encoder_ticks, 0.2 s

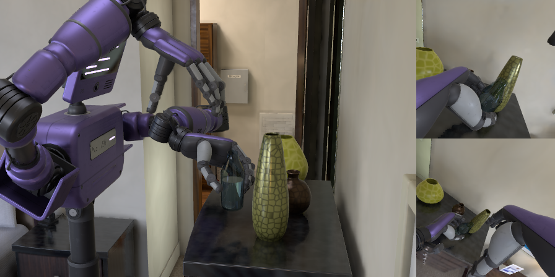R joints 151 53 -95 105 107 -100 52, 550 -373 404, 0 0 -100, 100 0 0, 168, tips 26 -19 216, 37 182 218, 7 183 219, -22 184 213, -49 181 180. L joints 98 -2 -82 106 34 -95 148, 684 -291 145, 43 -68 -59, -88 -47 -9, 68, tips 27 -34 217, 36 -128 219, 7 -129 219, -22 -126 213, -48 -127 191. Torso joints 722. Camera 863 -1756 646, -17 96 -23, 99 17 -1
3767,2656,965,3242,3263,914,2642,168,26,-19,216,37,182,218,7,183,219,-22,184,213,-49,181,180,3165,2026,1119,3258,2434,970,3732,68,27,-34,217,36,-128,219,7,-129,219,-22,-126,213,-48,-127,191,722

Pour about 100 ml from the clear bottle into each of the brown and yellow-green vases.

3767,2656,966,3242,3263,914,2642,168,26,-18,216,37,182,218,7,183,219,-22,184,213,-49,181,180,3166,2027,1118,3261,2432,969,3732,53,29,-71,208,36,-108,215,7,-118,216,-22,-122,212,-48,-126,191,722
